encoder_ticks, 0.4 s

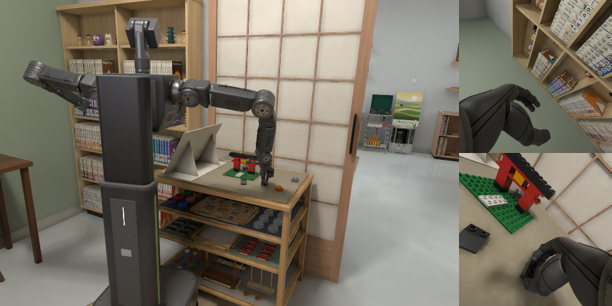R joints 25 88 -85 94 -29 -13 127, 333 -523 34, 0 0 -100, 98 -17 0, 26, tips 13 20 104, 20 59 105, 5 58 105, -8 33 52, -17 34 47. L joints 38 108 -69 117 -15 -54 124, 441 599 346, 54 45 -71, -54 -45 -71, 41, tips 13 -12 104, 20 -66 105, 5 -66 105, -8 -33 55, -18 -33 50. Torso joints 773. Base. Camera -1158 -622 578, 95 19 -25, 20 -98 3
2330,3052,1084,3114,1718,1897,3491,26,13,20,104,20,59,105,5,58,105,-8,33,52,-17,34,47,2478,3274,1268,3382,1878,1431,3461,41,13,-12,104,20,-66,105,5,-66,105,-8,-33,55,-18,-33,50,773,0,0,2048

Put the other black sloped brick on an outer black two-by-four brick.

2311,3130,1218,3269,2169,1831,3065,11,15,41,98,19,48,102,4,47,101,-8,33,50,-17,33,44,2478,3274,1268,3382,1878,1431,3461,41,13,-12,104,20,-66,105,5,-66,105,-8,-33,55,-17,-32,50,773,0,0,2048
